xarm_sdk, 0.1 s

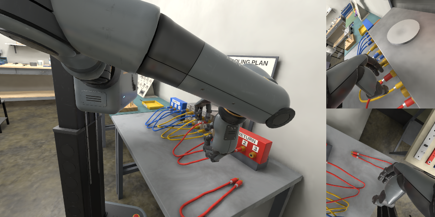R 451 -203 1053, -34 80 -50, 19 -46 -87, 48, tips 17 15 124, 26 79 125, 6 79 125, -13 40 66. L 494 233 962, 9 -19 -98, 57 -79 21, 41, tips 17 -18 124, 26 -76 125, 6 -75 125, -13 -41 66. Base. Camera 346 -657 1279, -10 95 -30, 99 13 8
right.set_servo_cartesian([451.5, -203.4, 1053.0, -119.9, 0.3, 23.0])
right.set_gripper_position(423)
right.move_thumb(16.6, 14.6, 123.7)
right.move_index(26.4, 78.6, 125.2)
right.move_middle(5.6, 79.2, 124.8)
right.move_ring(-13.1, 40.2, 66.2)
left.set_servo_cartesian([494.1, 233.4, 961.7, 167.9, 2.3, 35.3])
left.set_gripper_position(360)
left.move_thumb(16.9, -18.1, 123.5)
left.move_index(26.2, -75.7, 124.5)
left.move_middle(5.6, -74.8, 124.7)
left.move_ring(-13.1, -40.5, 66.5)
base.move(0.0, 0.0, 0.0)

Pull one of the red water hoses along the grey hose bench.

right.set_servo_cartesian([451.3, -204.0, 1053.0, -120.0, 0.2, 23.0])
right.set_gripper_position(422)
right.move_thumb(16.7, 14.9, 123.6)
right.move_index(26.1, 78.8, 125.2)
right.move_middle(5.6, 79.5, 124.8)
right.move_ring(-13.4, 40.9, 65.6)
left.set_servo_cartesian([475.2, 219.0, 973.3, 171.3, 1.2, 34.9])
left.set_gripper_position(359)
left.move_thumb(16.8, -18.3, 123.3)
left.move_index(26.2, -74.7, 124.5)
left.move_middle(5.6, -75.4, 124.8)
left.move_ring(-13.4, -40.7, 66.7)
base.move(0.3, 0.0, 0.0)
